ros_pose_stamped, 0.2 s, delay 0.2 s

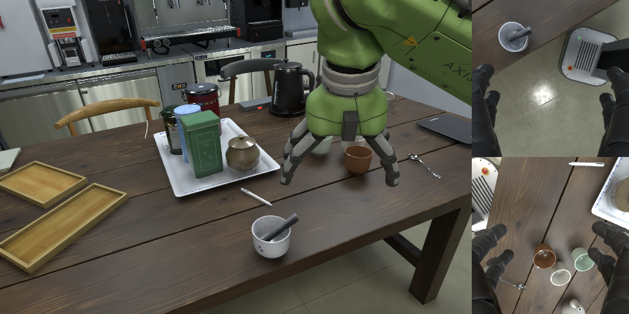R 369 -167 271, 17 2 -98, 92 -36 16, 99, tips 18 -58 147, 18 57 147, -18 57 147, -18 -57 147. L 345 134 281, 4 -28 -96, -97 -24 3, 126, tips 18 74 147, 18 -74 147, -18 -74 147, -18 74 147. Camera 316 531 527, 38 -78 -49, -91 -40 -7
right_pose: {position: {x: 0.3687, y: -0.1670, z: 0.2712}, orientation: {x: 0.820, y: 0.566, z: 0.077, w: 0.042}}
right_gripper: {position: 0.0993}
right_thumb: {thumb_x: 0.0184, thumb_y: -0.0584, thumb_z: 0.1466}
right_index: {index_x: 0.0184, index_y: 0.0570, index_z: 0.1467}
right_middle: {middle_x: -0.0184, middle_y: 0.0570, middle_z: 0.1467}
right_ring: {ring_x: -0.0184, ring_y: -0.0570, ring_z: 0.1467}
left_pose: {position: {x: 0.3447, y: 0.1338, z: 0.2813}, orientation: {x: 0.780, y: -0.609, z: 0.104, w: 0.100}}
left_gripper: {position: 0.1261}
left_thumb: {thumb_x: 0.0184, thumb_y: 0.0740, thumb_z: 0.1466}
left_index: {index_x: 0.0184, index_y: -0.0741, index_z: 0.1465}
left_middle: {middle_x: -0.0184, middle_y: -0.0741, middle_z: 0.1465}
left_ring: {ring_x: -0.0184, ring_y: 0.0741, ring_z: 0.1465}

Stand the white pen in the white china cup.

right_pose: {position: {x: 0.4123, y: -0.1465, z: 0.2556}, orientation: {x: 0.750, y: 0.652, z: 0.073, w: 0.088}}
right_gripper: {position: 0.0721}
right_thumb: {thumb_x: 0.0184, thumb_y: -0.0473, thumb_z: 0.1468}
right_index: {index_x: 0.0184, index_y: 0.0389, index_z: 0.1398}
right_middle: {middle_x: -0.0184, middle_y: 0.0389, middle_z: 0.1398}
right_ring: {ring_x: -0.0184, ring_y: -0.0389, ring_z: 0.1398}
left_pose: {position: {x: 0.3211, y: 0.1338, z: 0.2810}, orientation: {x: 0.780, y: -0.609, z: 0.102, w: 0.102}}
